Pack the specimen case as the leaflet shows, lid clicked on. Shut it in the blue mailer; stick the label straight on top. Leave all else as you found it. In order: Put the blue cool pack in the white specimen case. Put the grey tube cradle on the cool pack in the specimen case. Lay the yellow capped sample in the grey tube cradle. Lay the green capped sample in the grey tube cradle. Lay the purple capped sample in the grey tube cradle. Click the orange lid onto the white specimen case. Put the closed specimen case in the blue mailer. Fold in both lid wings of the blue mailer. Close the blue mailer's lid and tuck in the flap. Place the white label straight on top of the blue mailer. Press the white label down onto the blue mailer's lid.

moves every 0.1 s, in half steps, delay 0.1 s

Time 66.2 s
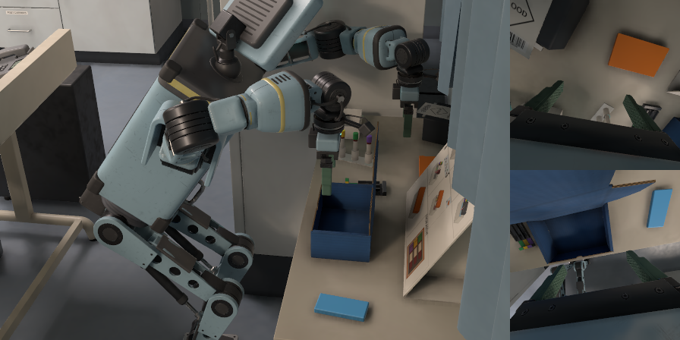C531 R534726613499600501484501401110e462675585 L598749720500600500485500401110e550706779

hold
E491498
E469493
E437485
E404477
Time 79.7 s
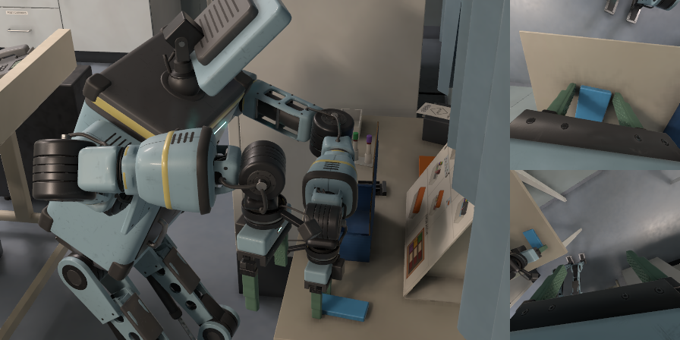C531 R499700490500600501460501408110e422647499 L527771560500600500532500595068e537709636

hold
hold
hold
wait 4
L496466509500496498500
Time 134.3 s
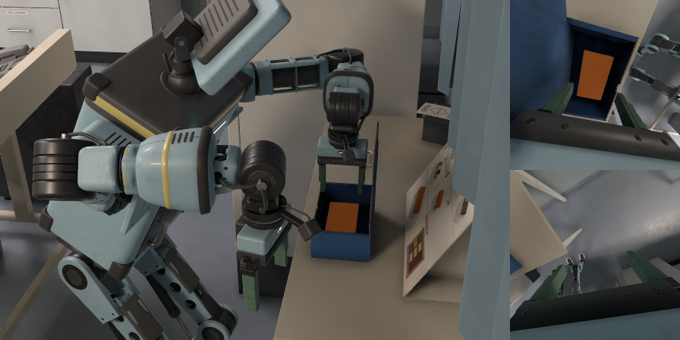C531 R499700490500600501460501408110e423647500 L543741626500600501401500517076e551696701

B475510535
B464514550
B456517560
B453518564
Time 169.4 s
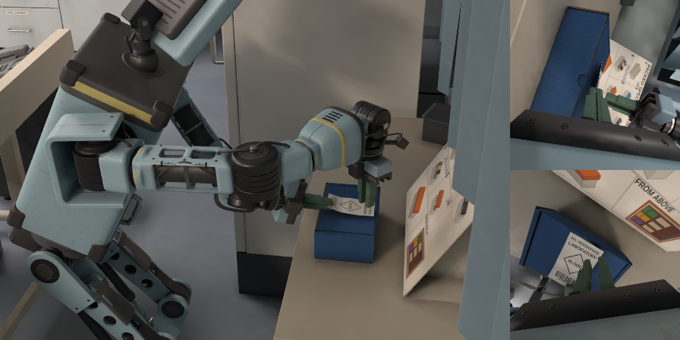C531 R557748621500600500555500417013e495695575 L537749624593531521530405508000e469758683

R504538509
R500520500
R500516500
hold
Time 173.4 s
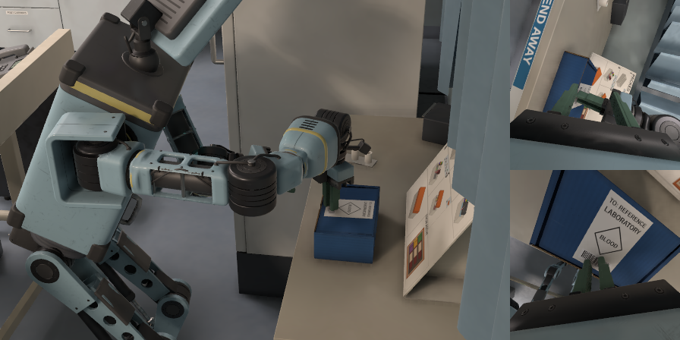C531 R537751627500600500555500417013e492694563 L519739640592532521531405508060e454769688

R511448426500500500540
R512458406500500500528
R511466401
R512470399
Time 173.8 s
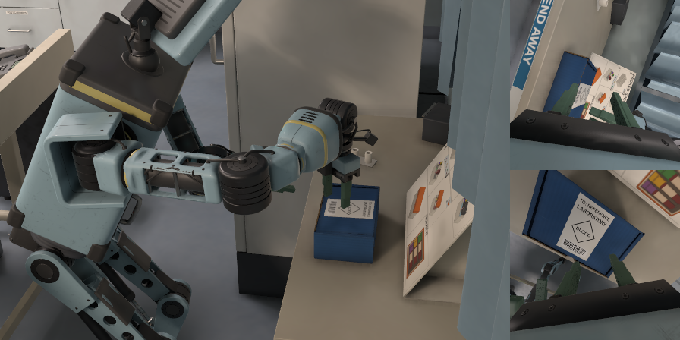C531 R539740610500600500555500417060e487690551 L518739640593532521531405507060e454768688

R513472402e471484450
R509476416
R508482436
R505490466
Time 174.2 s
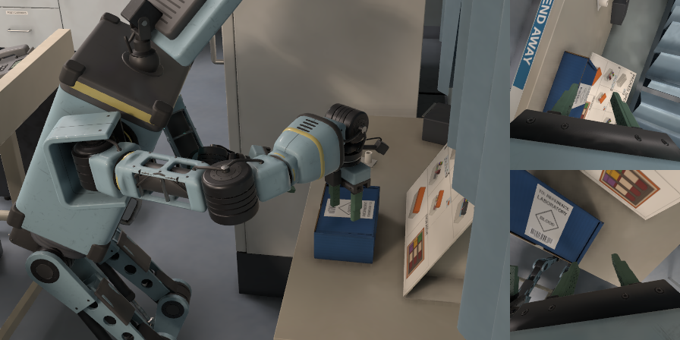C531 R542734591500600500555500417060e481687542 L518739640592532521531405507060e454769688

hold
R500500500
hold
hold
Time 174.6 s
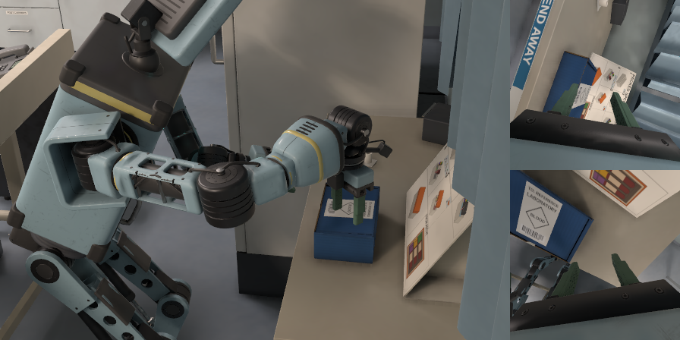C531 R542733588500600500555500417060e481687541 L518739640592532521531405508060e454768688

hold
hold
hold
hold
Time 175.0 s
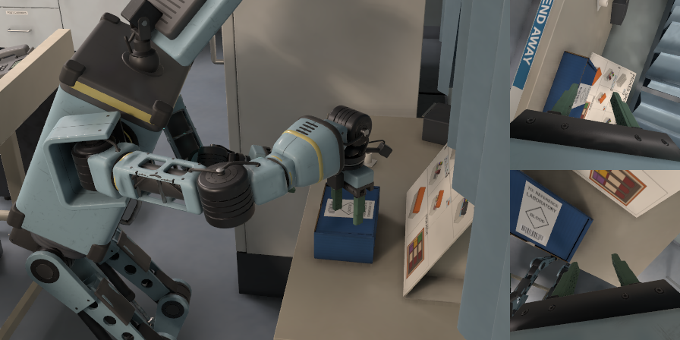C531 R542734588500600500555500417060e481687541 L518739640592532521531405508060e454768688

hold
hold
hold
hold
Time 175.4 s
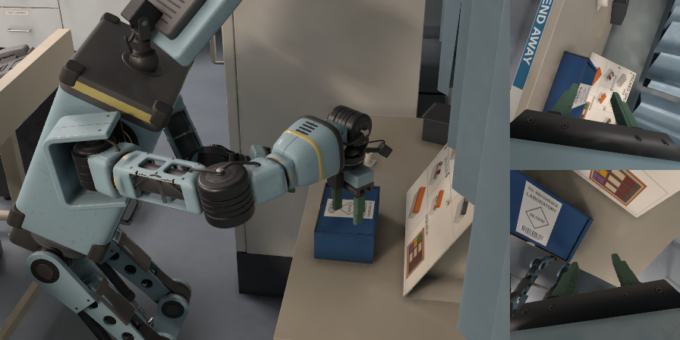C531 R542734588500600500555500417060e481687541 L518739640592532521531405508060e454768688

done
